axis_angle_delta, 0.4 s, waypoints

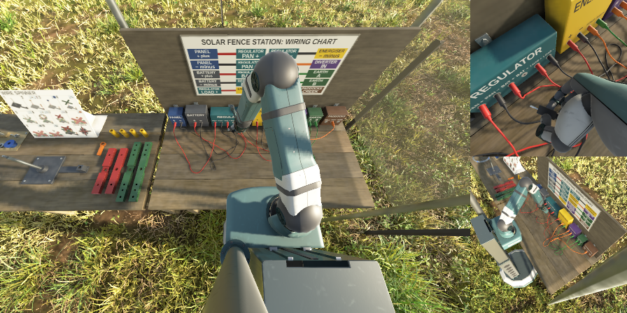R 544 199 129, 15 68 -72, 37 -71 -60, 2, tips 18 34 106, 19 56 107, 6 46 62. Base. Head 0 64. Camera 2 173 896, 44 0 -90, 0 -100 0

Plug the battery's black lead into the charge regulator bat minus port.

position: 3.5 -0.4 -2.1; rotation: 0.45 -0.15 -0.88 21.3; gripper: 0.0; thumb: 0.1 1.9 -1.2; index: 0.5 -2.0 -1.4; middle: 0.0 0.0 0.1
base: 0.0 0.0 0.1
